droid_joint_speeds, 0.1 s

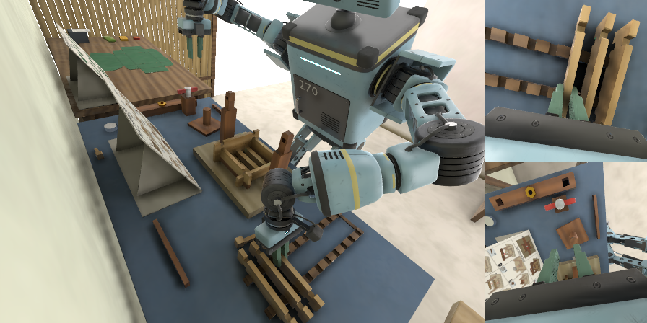R joints 152 74 -105 113 -74 103 -50, 420 -396 298, 1 0 -100, -100 1 -1, 28. L joints 120 37 -118 82 83 -78 137, 569 333 33, -1 31 -95, 100 1 -1, 11. Torso joints 395. Base. Camera 849 453 567, -51 -57 -65, -80 59 11

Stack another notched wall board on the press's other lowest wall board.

[0.05, 0.00, 0.03, -0.01, 0.03, 0.05, 0.00, 0.75, 0.31, 0.05, -0.09, 0.18, 0.16, -0.11, 0.02, 1.00, -0.018, 0.000, 0.000, 0.00]
